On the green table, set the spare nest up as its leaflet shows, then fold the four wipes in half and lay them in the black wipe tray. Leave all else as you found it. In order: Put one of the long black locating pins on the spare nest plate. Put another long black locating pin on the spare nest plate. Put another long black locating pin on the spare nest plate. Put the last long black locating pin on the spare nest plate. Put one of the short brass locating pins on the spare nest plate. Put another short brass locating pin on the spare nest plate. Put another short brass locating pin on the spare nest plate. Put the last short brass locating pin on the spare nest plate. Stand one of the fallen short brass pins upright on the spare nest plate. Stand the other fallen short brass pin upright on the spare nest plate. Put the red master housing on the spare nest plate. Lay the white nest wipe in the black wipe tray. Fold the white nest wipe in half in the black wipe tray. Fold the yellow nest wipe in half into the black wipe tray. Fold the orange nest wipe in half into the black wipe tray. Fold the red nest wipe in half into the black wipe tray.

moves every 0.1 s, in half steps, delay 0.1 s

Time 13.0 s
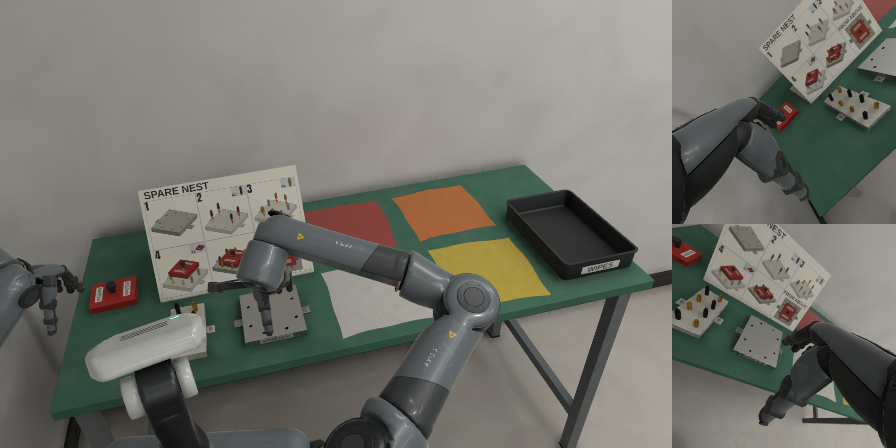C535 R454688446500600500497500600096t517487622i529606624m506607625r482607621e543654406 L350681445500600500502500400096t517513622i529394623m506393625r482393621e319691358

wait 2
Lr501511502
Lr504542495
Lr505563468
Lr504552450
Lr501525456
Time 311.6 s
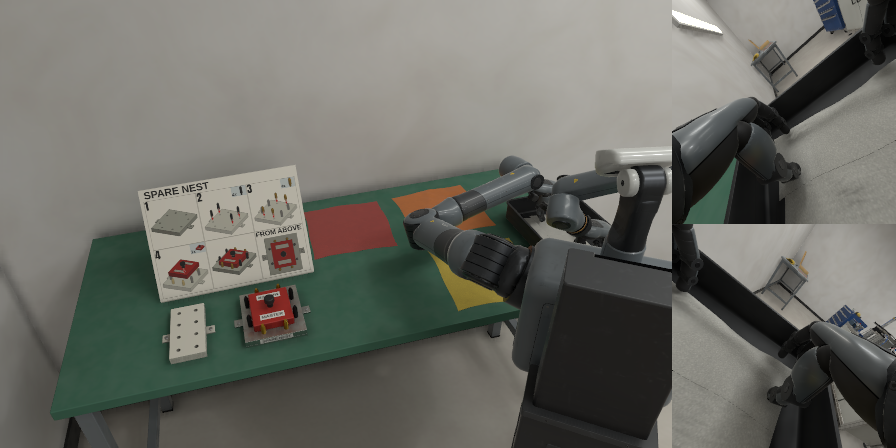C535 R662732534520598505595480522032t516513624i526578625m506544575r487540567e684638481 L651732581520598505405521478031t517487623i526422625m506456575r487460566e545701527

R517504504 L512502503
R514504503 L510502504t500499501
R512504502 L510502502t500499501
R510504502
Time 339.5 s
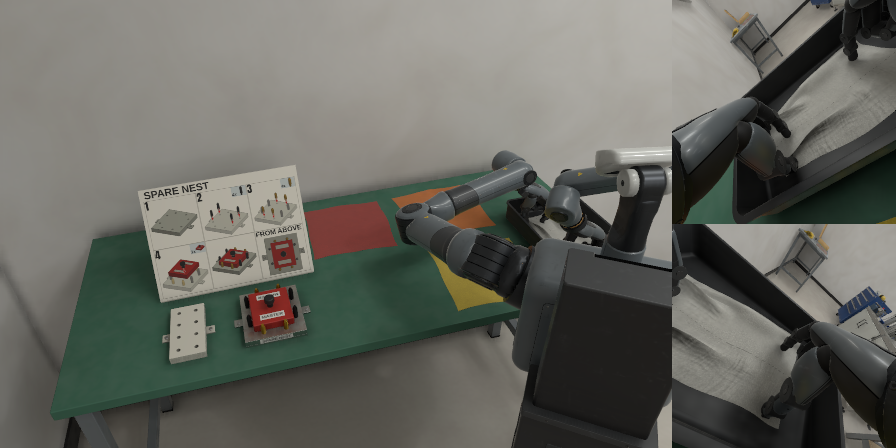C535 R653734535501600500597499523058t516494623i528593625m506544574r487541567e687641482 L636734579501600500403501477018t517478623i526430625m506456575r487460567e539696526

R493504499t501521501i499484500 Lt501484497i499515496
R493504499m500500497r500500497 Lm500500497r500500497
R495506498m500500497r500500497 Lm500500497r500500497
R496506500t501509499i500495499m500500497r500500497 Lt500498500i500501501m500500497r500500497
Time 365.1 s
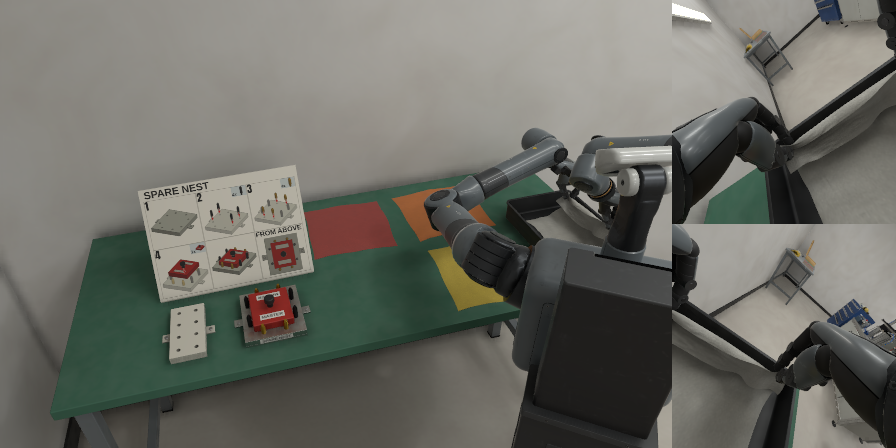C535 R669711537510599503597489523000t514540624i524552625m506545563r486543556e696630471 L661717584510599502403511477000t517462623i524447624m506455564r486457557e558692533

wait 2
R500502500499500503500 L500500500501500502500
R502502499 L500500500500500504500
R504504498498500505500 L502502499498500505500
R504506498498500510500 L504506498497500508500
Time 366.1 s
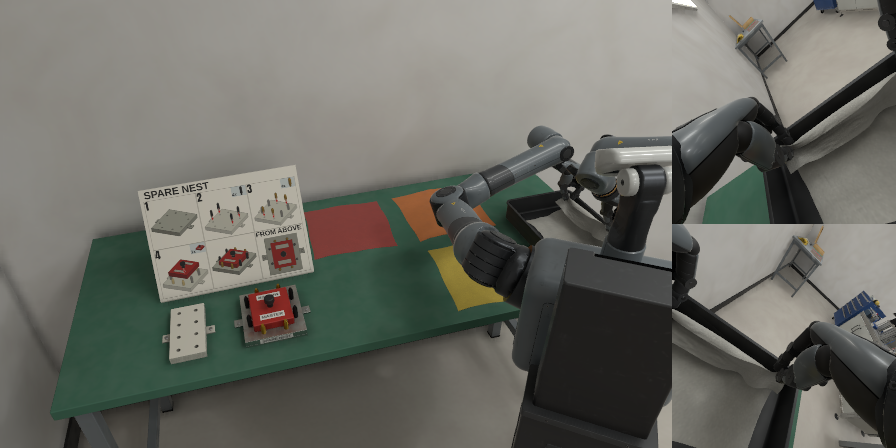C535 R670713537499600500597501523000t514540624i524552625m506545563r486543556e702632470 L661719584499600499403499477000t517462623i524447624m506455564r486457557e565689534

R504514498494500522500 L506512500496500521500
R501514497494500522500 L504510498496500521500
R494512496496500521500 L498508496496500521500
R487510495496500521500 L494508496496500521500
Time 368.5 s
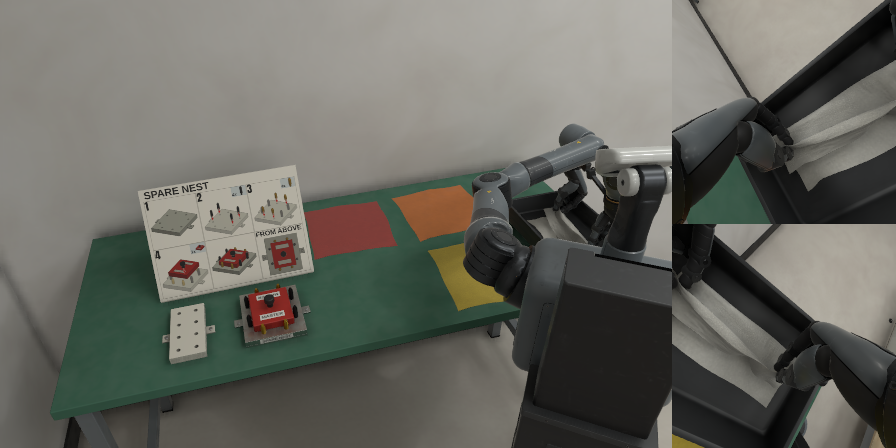C535 R659726533448585488582553519000t514540624i524552625m506545563r486543556e717648467 L655728581448584488418446480000t516462623i524447624m506455564r486457557e587681534

R492512497502500490500 L497508497502500490500
R492514497503500488500 L495510498503500488500
R491516495503500488500e477486512 L497510497503500486500
R490514496503500486500e475484513 L497508497503500486500
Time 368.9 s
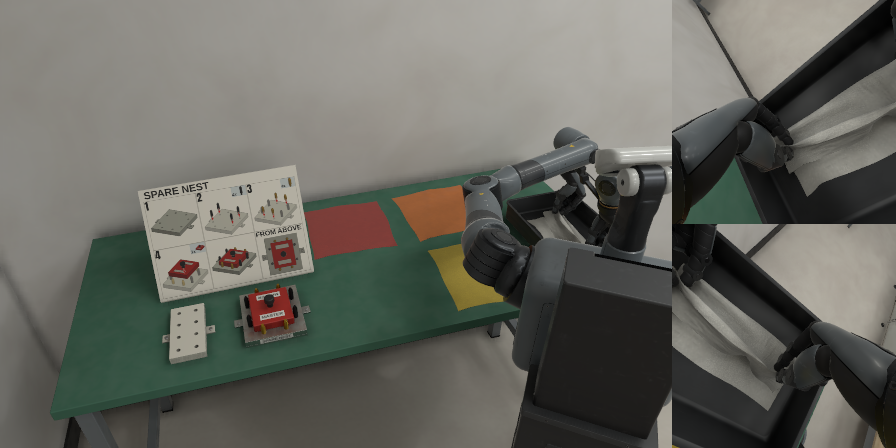C535 R658729533454588489586547520000t514540624i524552625m506545563r486543556e715647469 L654729581455588489414453479000t516462623i524447624m506455564r486457557e582684535

R488508497503500486500 L495506498503500486500
R488506498503500488500 L493504499503500488500
R491508499503500488500 L493504499504500490500
R495506498502500490500 L497502499502500490500
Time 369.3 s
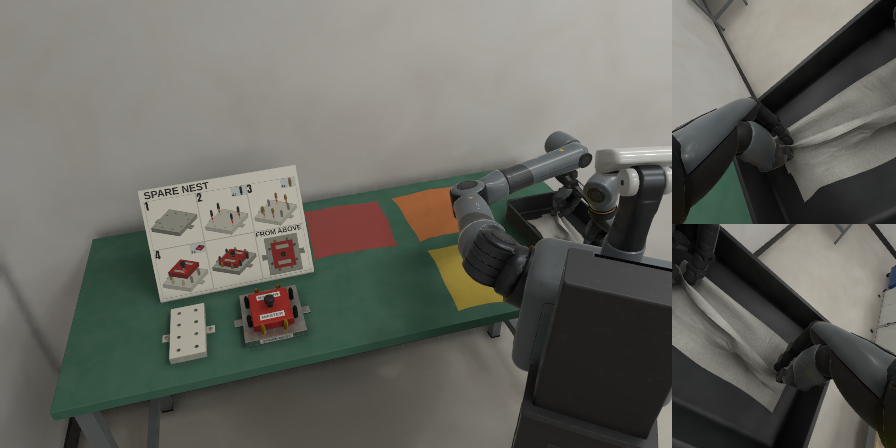C535 R655731532464593492591537521000t514540624i524552625m506545563r486543556e708644473 L653731581464593492410463478000t516462623i524447624m506455564r486457557e573687535

R497502499502500495500 L499502498
hold
R499500498 L500500500500500500500
hold
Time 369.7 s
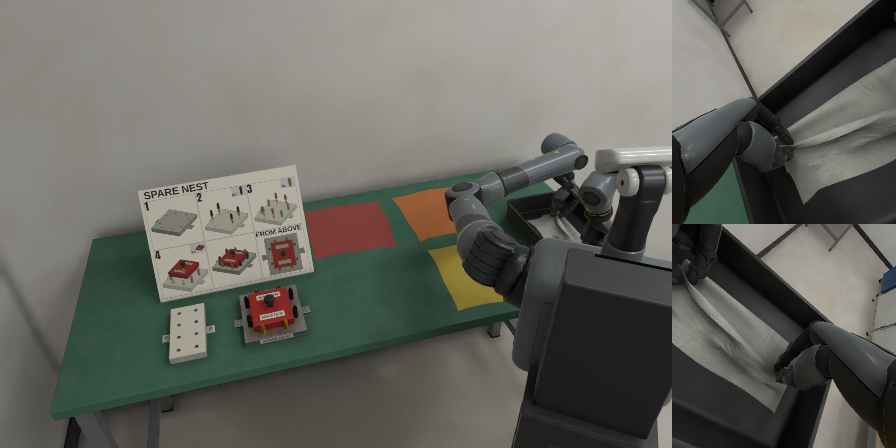C535 R655732532467594492591534522000t514540624i524552625m506545563r486543556e707643473 L653731580467594492409466478000t516462623i524447624m506455564r486457557e571688535

hold
Lt501492498
Rt503506498i499495498m500499503r500499502 Lt501498499i500501499m500501502r500501502
Rt503492500i501509500m500500506r500499505 Lt501509501i501490501m500500506r500502506
Rt503482500i502519500m500499510r500498509 Lt500517501i501483501m500501510
Rt502480500i502520500m500500509r500499508 Lt500517501i502483501m500500509r500501506
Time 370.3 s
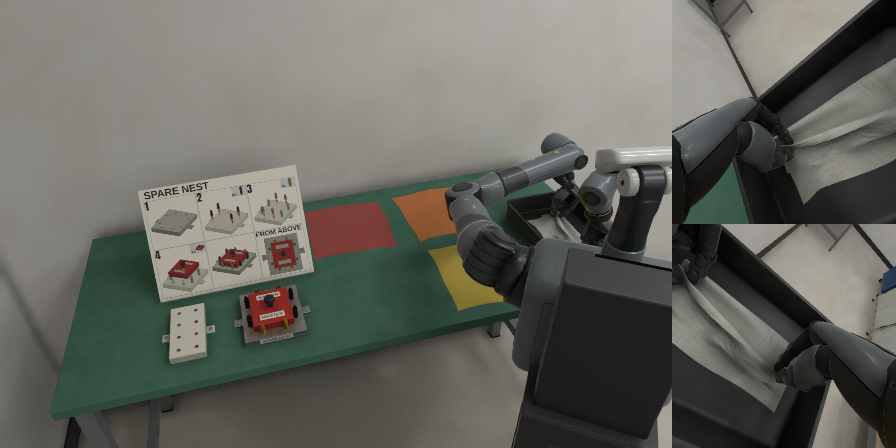C535 R655731532466594492591534522000t515539624i524553625m506544566r487542558e707643473 L653731580467594492409466478000t517463622i524445623m506456566r487458559e571688535

Rt500486500i501513500 L499500498r500501505
Rt500495500r500500502 Lt500504500m500500502
Rt500499500
hold
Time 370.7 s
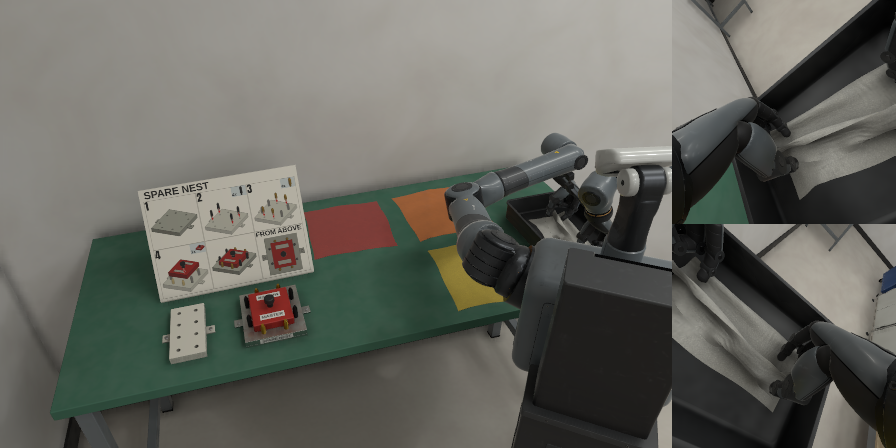C535 R655731532466594492591534522021t517521624i526572625m506544575r487541566e707643473 L653731580467594492409466478020t517479623i526429624m506456575r487460566e571688535

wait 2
L498498501
R497500499
R496498500 L497498499
hold
R497498499 L497498499
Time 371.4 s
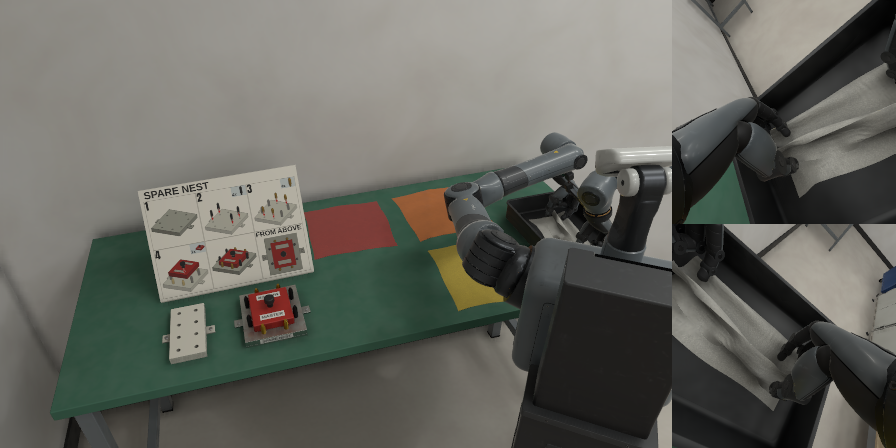C535 R654731532466594492591534522021t517521624i526572625m506544575r487541566e707643473 L653731580467594492409466478021t517479624i526428624m506456575r487460566e571688535

R497498499 L497498499
R497498499 L497498499
R497498499 L497500499
L497500499
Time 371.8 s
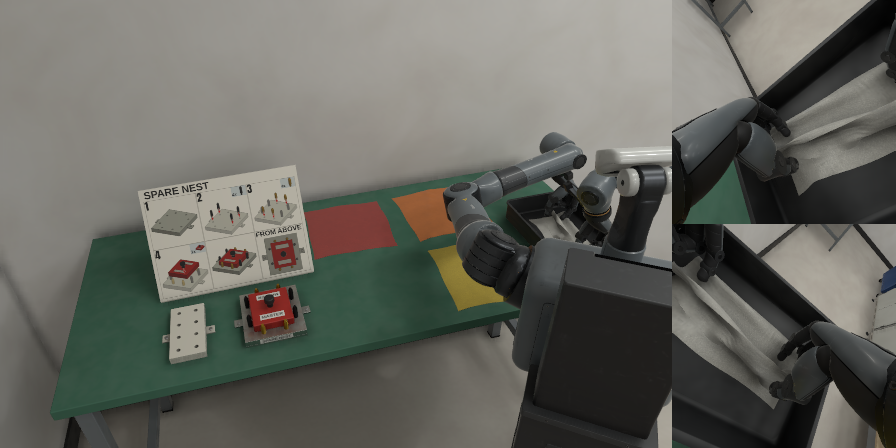C535 R654731532466594492591534522021t517521624i526572625m506544575r487541566e707643473 L652731580467594492409466478021t517479624i526428624m506456575r487460566e570688535

R497500499 L497498499
hold
hold
R500498500
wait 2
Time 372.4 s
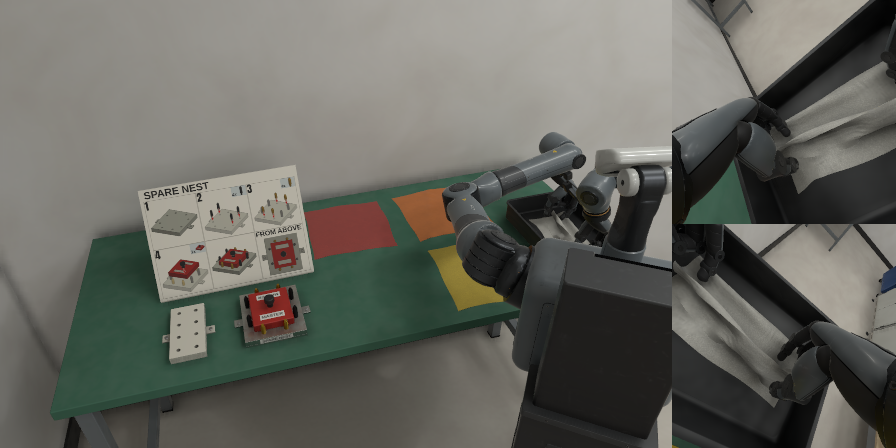C535 R653731532466594492591534522021t517521624i526572625m506544575r487541566e706643474 L652731580467594492409466478021t517479624i526428624m506456575r487460566e569688535

hold
R500500500500500496500t500503500i500498500 L500498500501500497500t500497500i500503501e494496500
R500498500501500493500t501507499i500494499m500500499r500500499 L500498500501500493500t500494499i500502500m500500499e485496500
R500496500502500488500t500502500i500498500m500499500r500500501 L498496501503500488500t500497500i500501500m500499500
R498494501504500483500t500506499i499495499m500500499r500500499 L500494500504500483500t500498500i500502500m500499500
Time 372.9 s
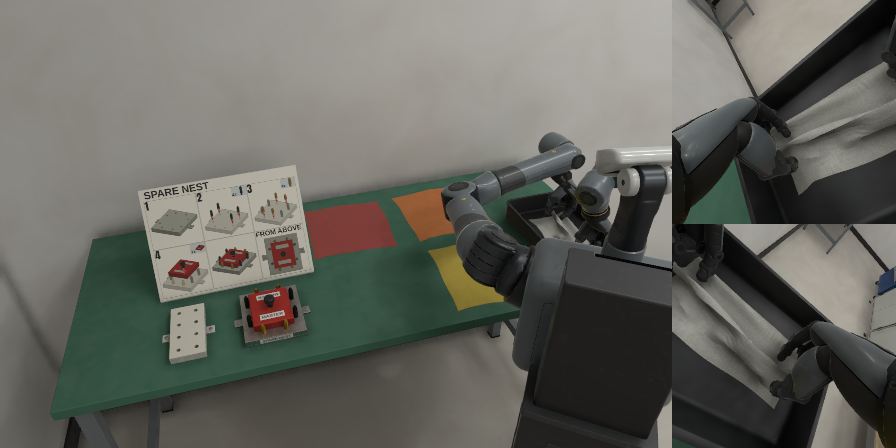C535 R654731532469595493592532522018t517523624i526570625m506544575r487541566e705642474 L652730580469595493408468478017t517477623i526430625m506456575r487460566e568687535

R498492501505500481500t500499500i500501500m500500501r500500501 L499490503505500481500t500496499i499506499m500500499r500500499
R500492500506500478500t500499500 L499490503506500478500t500499500i500501500m500501500r500500501
R500492500506500478500 L501492502506500478500t500502500
R500492500506500478500 L501492502504500479500r500500501
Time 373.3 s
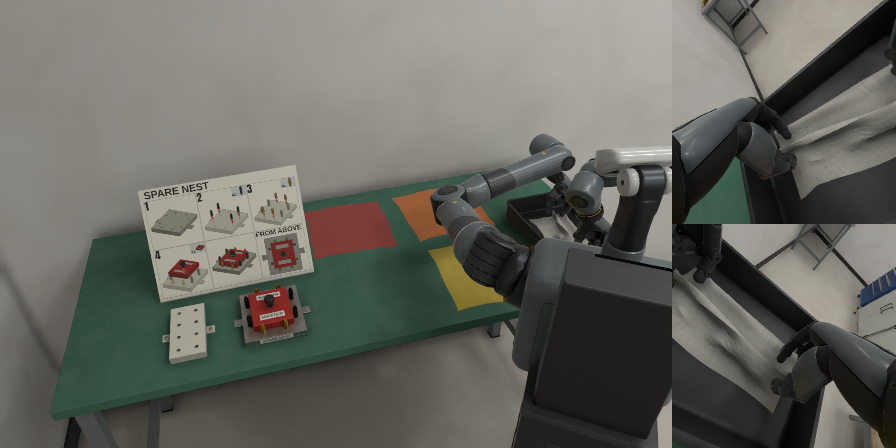C535 R654729532483598496596518523015t517525623i525568624m506544575r487541567e699639476 L652729581483598496404482477012t517473623i525434624m506456574r487460566e561690534

R500494500505500481500 L501494502504500479500
R500494500504500483500 L501494502505500481500
R500496500503500486500 L499496503503500488500
R500498500502500490500 L500498500501500493500
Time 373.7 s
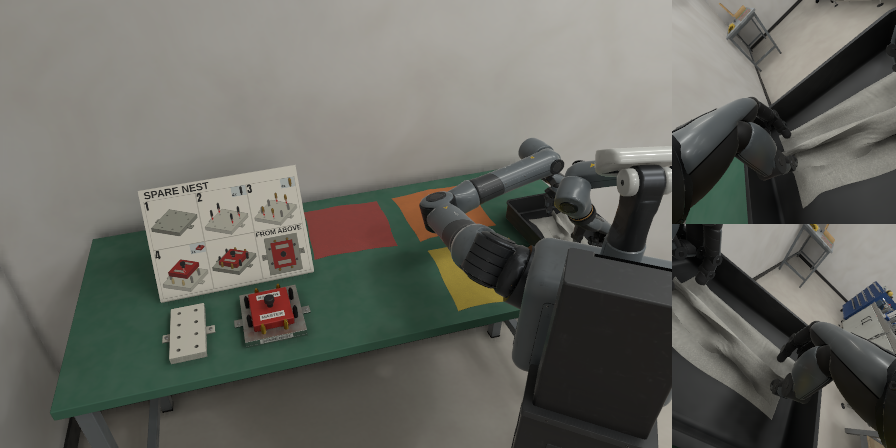C535 R655728532497600499597503523016t517524623i526569625m506544575r487541567e692637478 L653727581498600500403498477016t517476623i525431625m506456575r487460567e554693532

R500498500
hold
hold
hold
R500502500 L500502500
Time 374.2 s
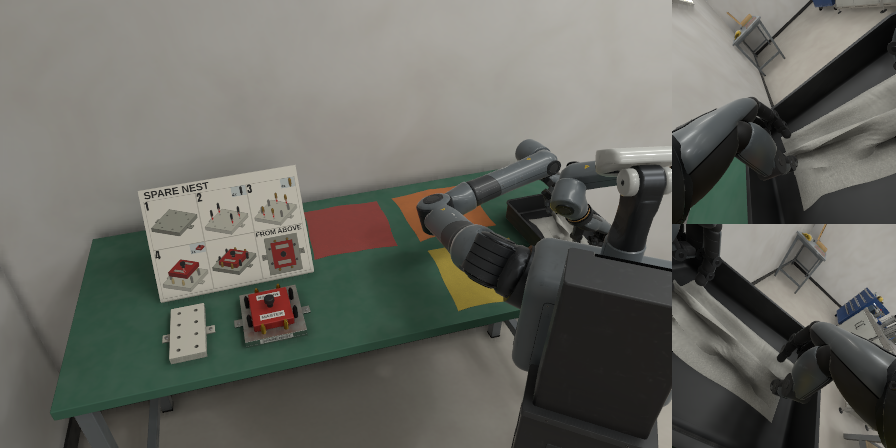C535 R655728532502600501597498523016t517524623i526569625m506544575r487541567e690637479 L653727581502600500403502477016t517476623i525431625m506456575r487460567e553694532

R499504498 L502504499
R499508498 L502508499
R499512498 L502512499
R497514499 L502514499
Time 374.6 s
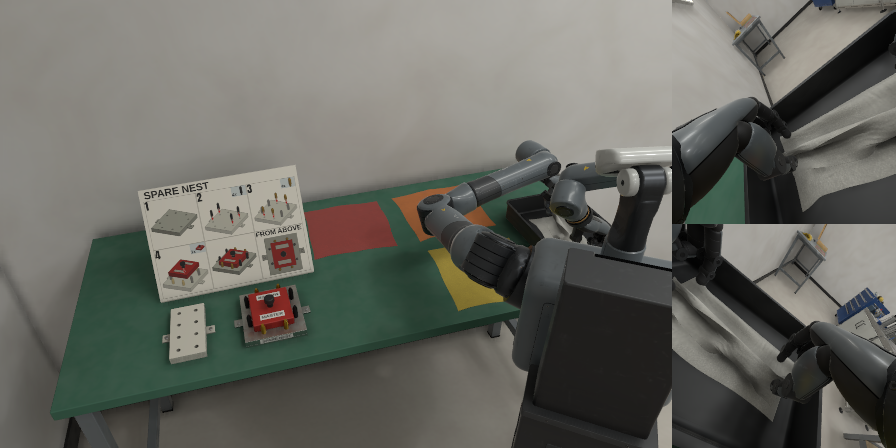C535 R655729532502600500597498523016t517524623i526569625m506544575r487541567e690637479 L653728581501600500403501477016t517476623i525431625m506456575r487460567e553694532

R497514499501500502500 L502514499
R497514499 L502514499501500502500
R499514498499500503500 L504514498
R499512498 L504514498
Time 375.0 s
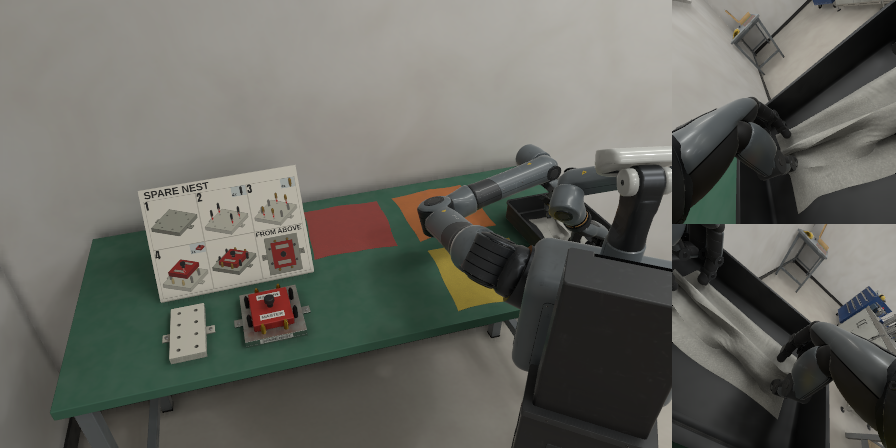C535 R654732532501600501597499523016t517524623i526569625m506544575r487541567e689639480 L654732581501600500403501477016t517476623i525431625m506456575r487460567e554695531

R497512499 L502514499
R497508499 L500510500
R499504498 L500510500
hold
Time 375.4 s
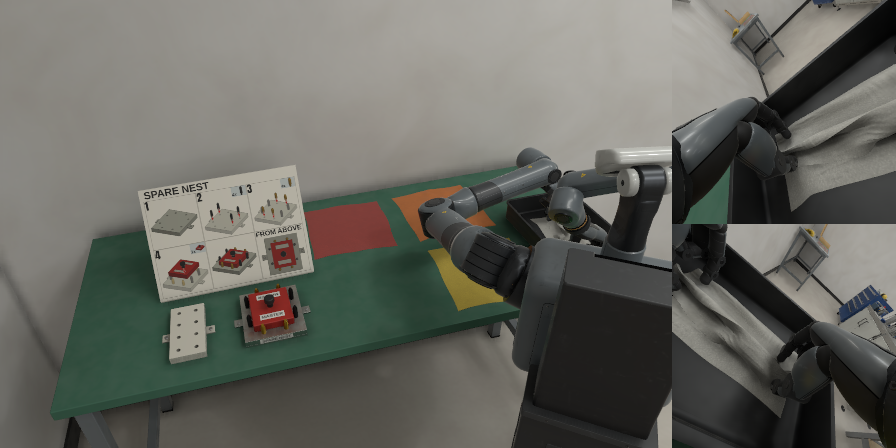C535 R654734532500600500597500523015t517525623i526569625m506544575r487541567e689640481 L654734581501600500403501477016t517476623i525432625m506456575r487460567e554696531

R500504500
Rt499498500 Li500498501
hold
Rt499494500i500503500 Lt500503501i500494501
R497504499t500487500i501510500 L497504499t500509500i501486500
R495504498t500479500i502517500 L495504498t500514500i502479500
R493504499t500476500i502520500 L493504499t500520499i502473498
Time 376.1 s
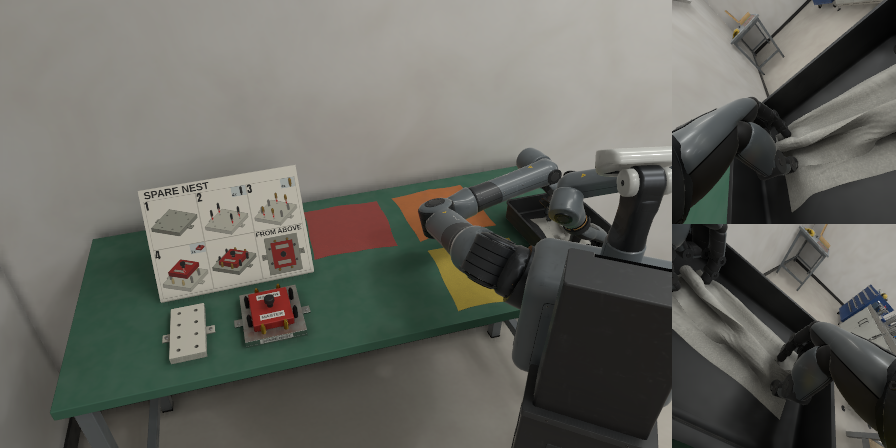C535 R654734532500600500597500523020t517522623i526572624m506544575r487541567e689640481 L654734581501600501403501477020t517479624i526429625m506457575r487460567e554697531

R493504499t500479499i502516499 L494504500t501525499i503471497
R495504498t500486499i501510499 L494504500t500523498i502477496
R495504498t500497500i500501500 L493502499t501517497i501494499
R493502499t500514501i499487501m500500498r500500498 L493502499t500509498i499508502
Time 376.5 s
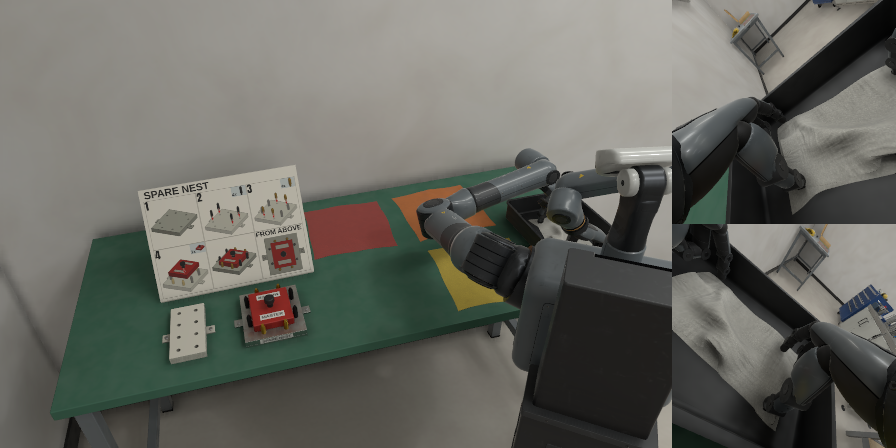C535 R652734531500600500597500523053t517499623i528592624m506544575r487541567e688640481 L653734581501600500403501477063t517505623i529395622m506457575r487460567e553697531

R493502499t500523500i498478500m500500497r500500497 L493500499t501503499i499511503
R495504498501500497500t501525499i498477499 L493500499t500492502i499508502
R497504497t501520498i499483498m500500497r500500497 L495500498t500489503
R499498498499500498500t501513498i499491498m500500497r500500497 L496500500499500498500i500503500
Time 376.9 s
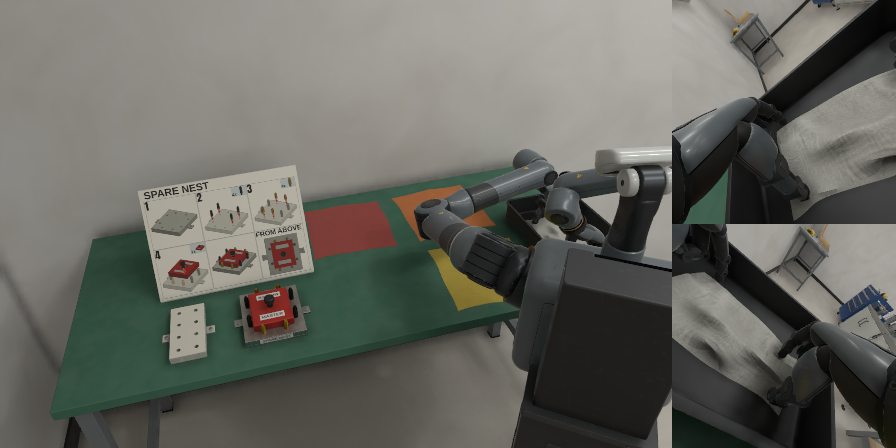C535 R651734531500600501597499523022t517519623i526570624m506544573r487541564e687640481 L651734580501600501403501477063t517510622i528404625m506456575r487460567e551697530

R500492500t500506500i500496500m500500497 L496502500t500490502i500507501m500500499r500500499
R501486502t500501501i500500501m500500497r500500497 L495502498t499488502i499510501m500500497r500500497
R501484502m500500497 L493502499t500491501i500507501
R500484500m500500497r500501498 L495504498t500495500i500502500m500500497r500500497
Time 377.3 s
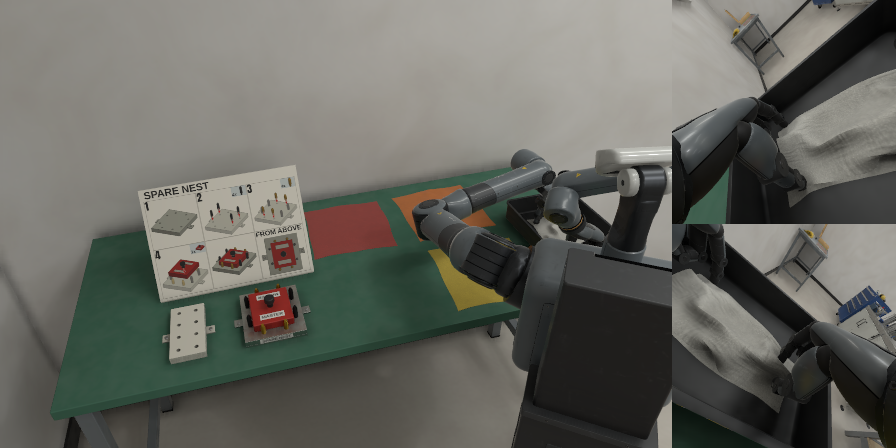C535 R651733531501600500597499523011t517527622i525565624m506544569r487541561e687640481 L650734580501600500403501477051t517501624i527411625m506456574r487460566e550697530

R500488500i500499500m500500499r500501500 L495504498m500500497r500500497
R500492500t500492501i501508501m500500506r500499506 L497496499t500499500m500500497
R500494500t499487501i501513501r500499506 L498486501r500499498
Rt500482501i502518501m500500506r500499506 L500476500i500499500m500500501r500499500
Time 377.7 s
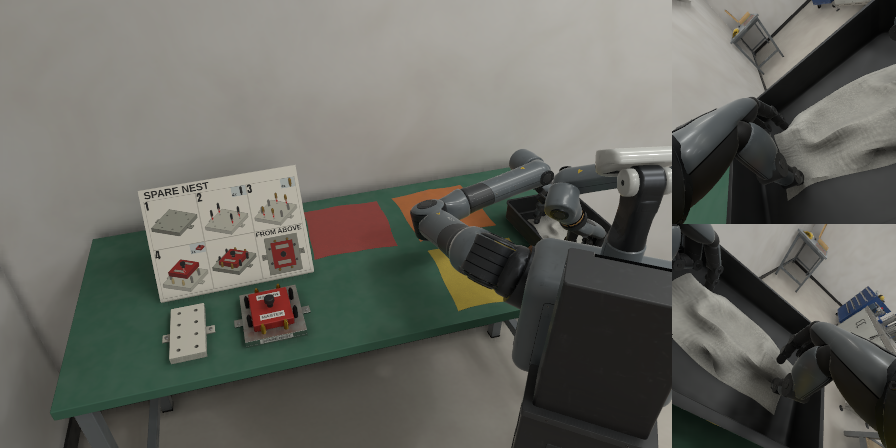C535 R651730531501600500597499523017t517523624i526569625m506544570r487540563e688638480 L649733580501600500403501477046t517497624i527413626m506456569r487460562e549696530

R500496500i501513500m500500503 L500474500t500505499i501493499m500500506r500500505
L500482500
hold
Rt500499499 Li500498500
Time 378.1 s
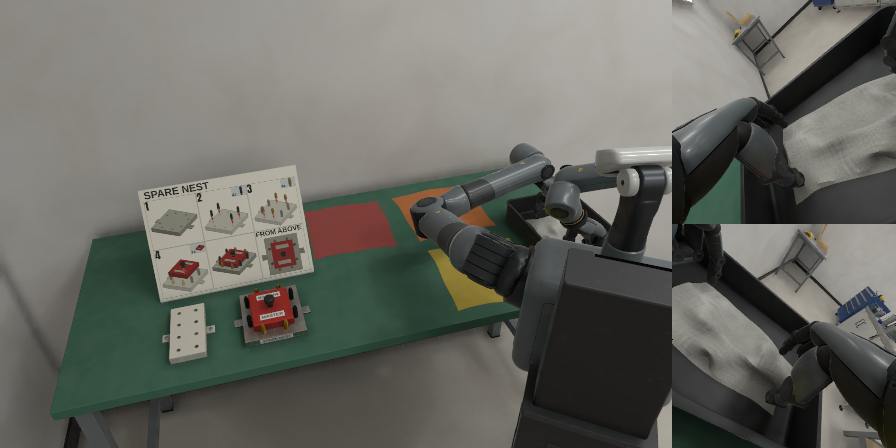C535 R651729531501600500597499523040t517508624i527585625m506544574r487540567e688638480 L649729580501600500403501477052t517500624i528407625m506457574r487460566e549695530

hold
hold
R500504500
R498508501
R499512503
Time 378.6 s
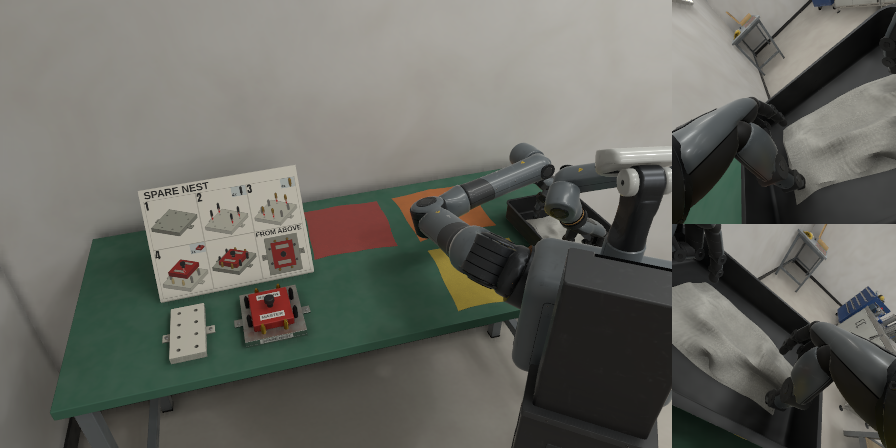C535 R651729531501600500597499523041t517508623i527585625m506544575r487540567e688638480 L649729580501600500403501477054t516502623i528405625m506456575r487460567e549695530

R499516503
R501518502
R501516502
R499512503
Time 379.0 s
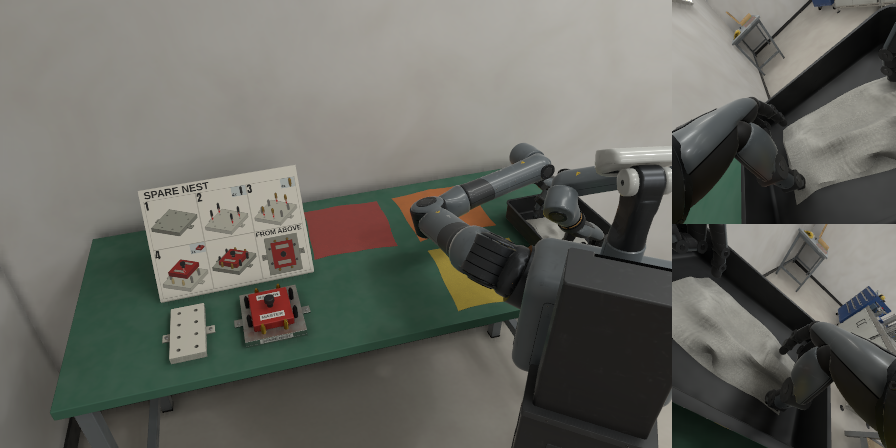C535 R651733532501600500597499523041t517507623i527585625m506544575r487540567e687640481 L649729580501600500403501477054t516502623i528405625m506456575r487460567e549695530

R499508503
R500504500501500502500
hold
Rt500499501
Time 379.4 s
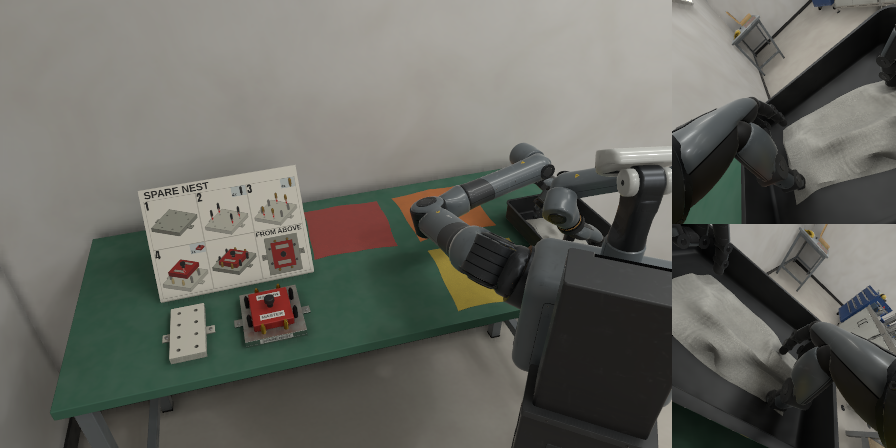C535 R650734532500600500597500523041t517508623i527585625m506544575r487540567e687641482 L649729580501600500403501477054t516502623i528405625m506456575r487460567e549695530

R500504500
Rt500497500i500502500
R502506499t501490500i501508500
R504506500499500498500t500483499i501513500
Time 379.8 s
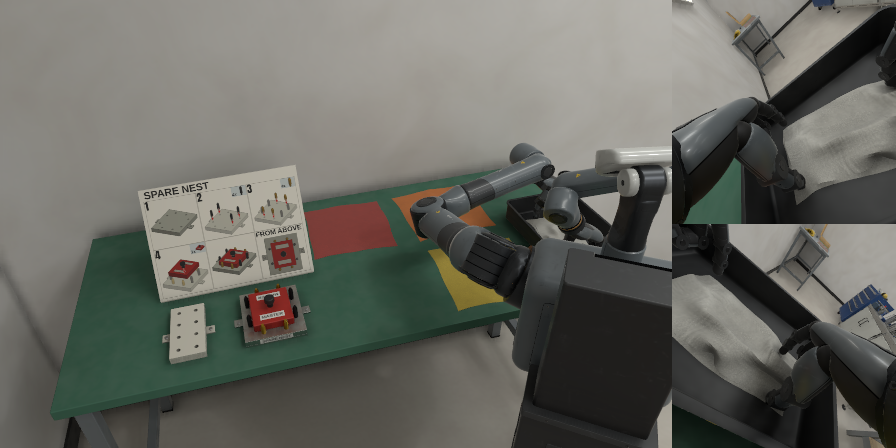C535 R651734532500600501597500523042t516507624i527586625m506544575r487540567e687641481 L649729580501600500403501477054t516502623i528405625m506456575r487460567e549695530

R504506500t501477496i502518499
R504504500t501480494i502517497
R507504501t501485494i501513496
R507502501t500498499
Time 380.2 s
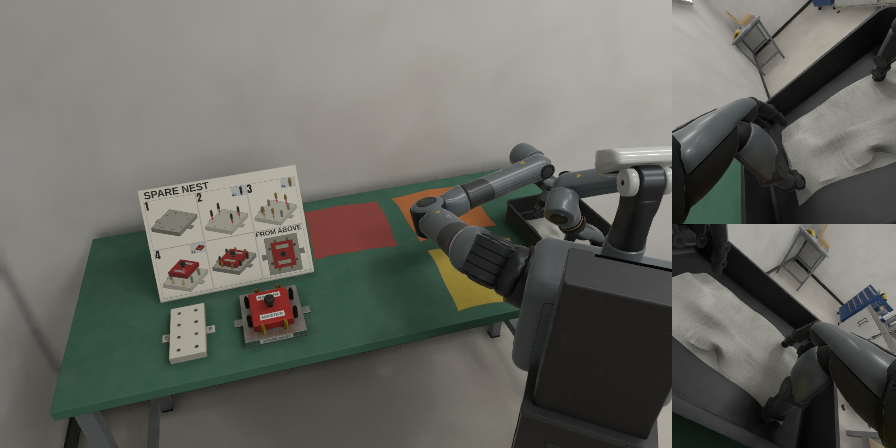C535 R651735532500600500597500523073t517485621i529605624m506544575r487540567e687641482 L649729580501600500403501477054t516502623i528405625m506456575r487460567e549695530

R504500500t500505503i500499501
R504500500t500507504i500498501
R507500501
R507500501i500498501
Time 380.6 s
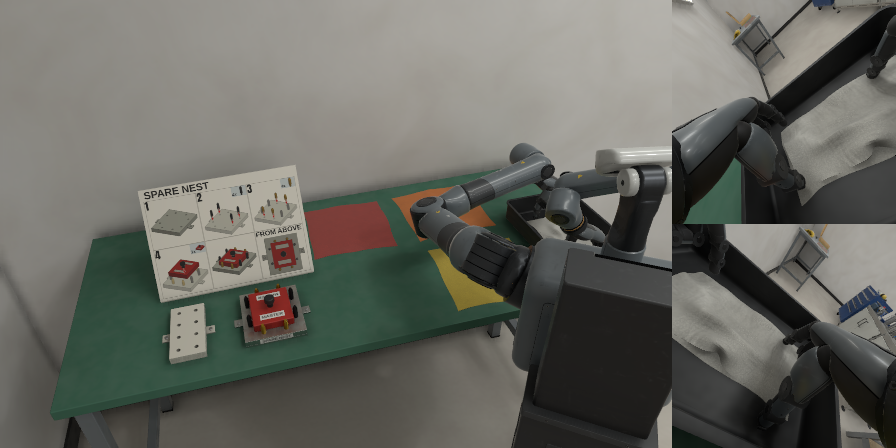C535 R653735532501600500597499523075t518484621i529607623m506544575r487540567e688641481 L649729580501600500403501477054t516502623i528405625m506456575r487460567e549695530

R504500500
R504500500499500498500t499500500
R504494500i500499500
R500488500
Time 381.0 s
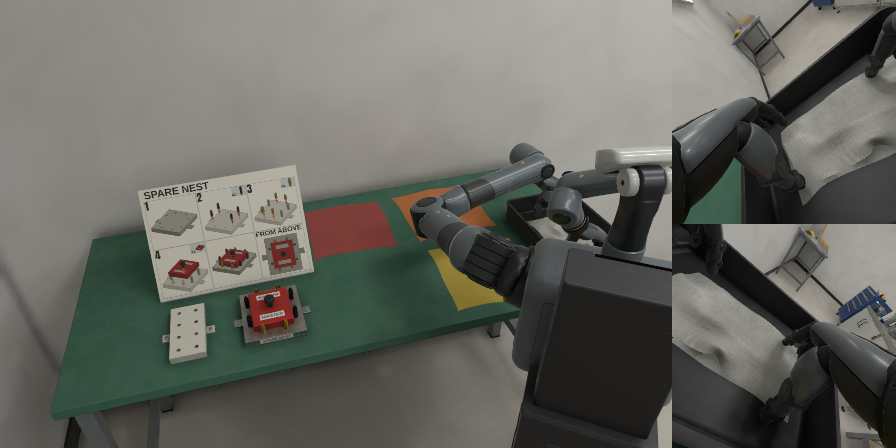C535 R654735533501600500597499523072t518487621i529606624m506544575r487540567e688641481 L649729580501600500403501477054t516502623i528405625m506456575r487460567e549695530

R500480500
R500476500i500501500
R500476500e499482492
R500482500
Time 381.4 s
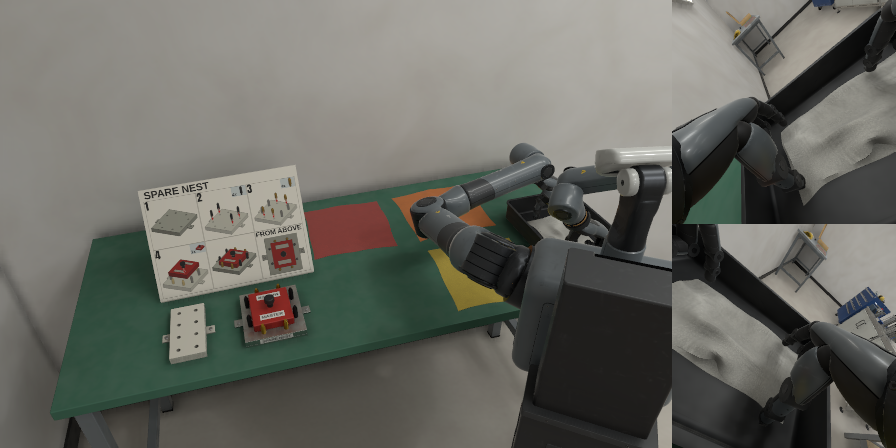C535 R654731533501600500597499523072t517487621i529605624m506544575r487540567e689639480 L649729580501600500403501477054t516502623i528405625m506456575r487460567e549695530

R500490500
hold
L502500499
hold
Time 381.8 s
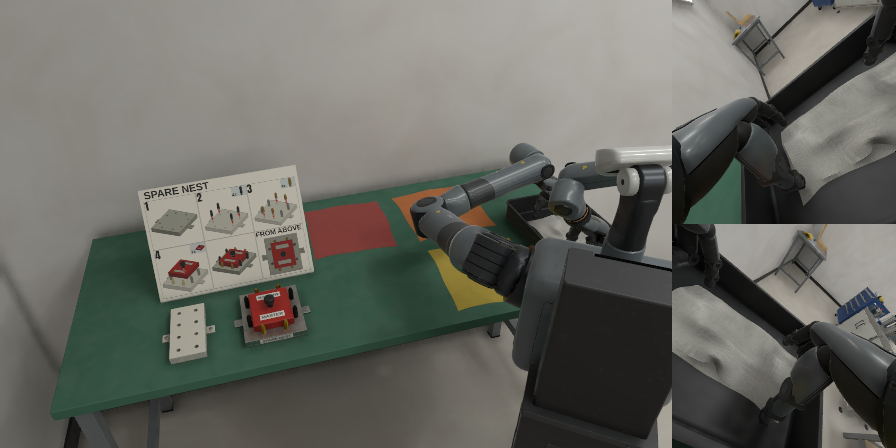C535 R654729533501600500597499523072t517486621i529605624m506544575r487540567e689637479 L649729580501600500403501477054t516502623i528405625m506456575r487460567e549695530

hold
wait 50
R502494499t500512502i500495501 L500494500t500494500i499506500
R502488499t500518502i499490501 L497488499t500488500i499511500
R502480499t500517502i499489501 L497480499t500487500i499512500
